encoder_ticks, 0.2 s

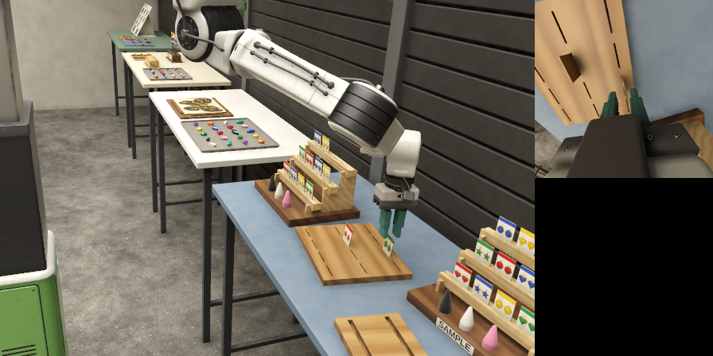R joints 63 77 -120 112 66 -68 -24, 766 -111 77, 0 0 -100, 99 -17 0, 24. Torso joints 590. Base. Camera 50 -1043 671, 35 86 -38, 93 -36 5
2769,2928,677,3317,2794,1277,1775,24,590,0,0,2048

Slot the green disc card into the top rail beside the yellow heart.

2763,2924,662,3304,2787,1293,1776,24,590,0,0,2048
